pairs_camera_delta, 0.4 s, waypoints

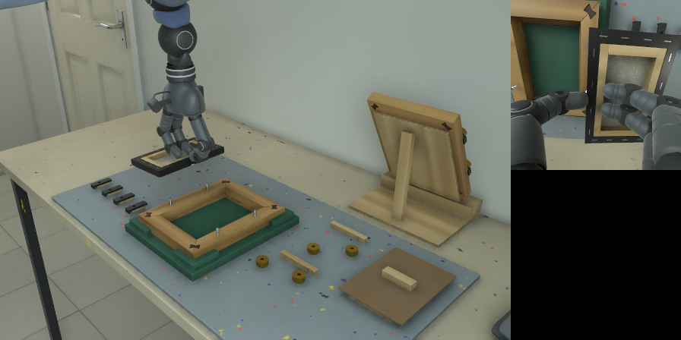R -147 -28 1141, 3 90 44, -68 -31 66, 18, tips 0 -22 158, 15 18 160, -15 18 161. Base. Camera 614, -1 -90 -44

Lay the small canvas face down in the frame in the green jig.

position x=+66 y=+46 z=-80 rotation rx=-0.3 ry=+0.0 rz=+0.1 grip=-15 thumb thumb_x=+0 thumb_y=+6 thumb_z=-2 index index_x=+0 index_y=-5 index_z=-2 middle middle_x=+0 middle_y=-7 middle_z=-4 | base forward=+0 left=+0 turn_left=+0.0
